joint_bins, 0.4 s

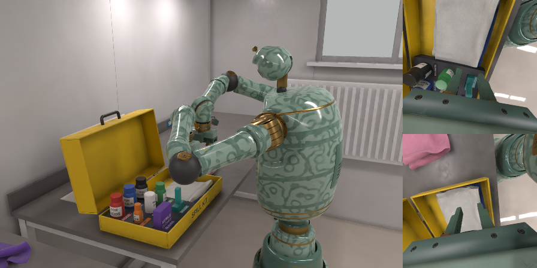R joints 119 -8 -102 93 -97 90 -21, 366 111 154, 1 0 -100, -100 -2 -1, 34. L joints 77 64 -57 134 142 -135 28, 365 270 153, 0 1 -100, -100 -2 0, 36. Torso joints 290. Base. Camera -210 1314 667, 42 -86 -30, -90 -43 -1

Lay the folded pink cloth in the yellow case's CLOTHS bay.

128 135 128 135 127 126 129 87 129 121 128 127 131 122 137 83 128 128 128 128
